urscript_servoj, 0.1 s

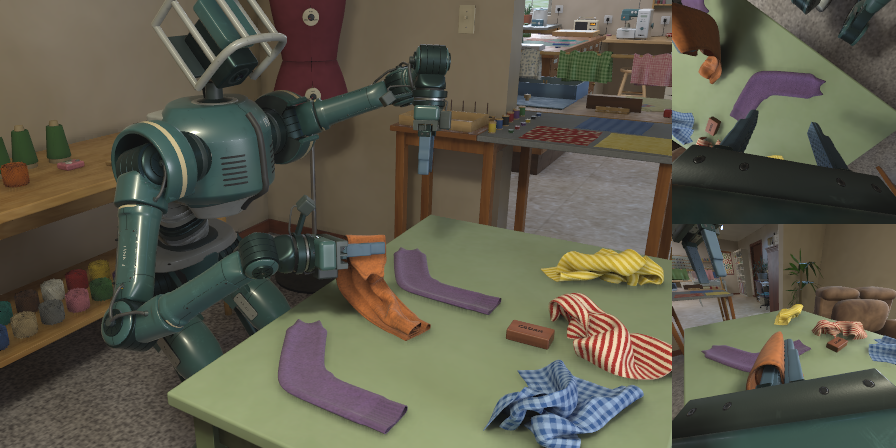R joints 20 33 -7 114 -97 48 -46, 525 -148 926, 62 78 -8, 78 -58 24, 4. L joints 110 29 -85 82 -71 95 -103, 500 93 1009, 7 -20 -98, -33 92 -21, 70. Torso joints 246. Base. Camera 1035 -1054 1362, -51 78 -35, 84 54 -2
servoj([0.3447, 0.5749, -0.1164, 1.9945, -1.6950, 0.8453, -0.8092]) # right
rq_move(246) # right
servoj([1.9220, 0.5047, -1.4775, 1.4352, -1.2366, 1.6635, -1.7981]) # left
rq_move(93) # left
set_torso([0.246])
set_base([0.000, 0.000, 0.0000])

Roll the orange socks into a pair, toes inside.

servoj([0.3492, 0.5501, -0.0979, 1.9825, -1.6934, 0.8728, -0.6614]) # right
rq_move(254) # right
servoj([1.9229, 0.5041, -1.4772, 1.4344, -1.2362, 1.6643, -1.7980]) # left
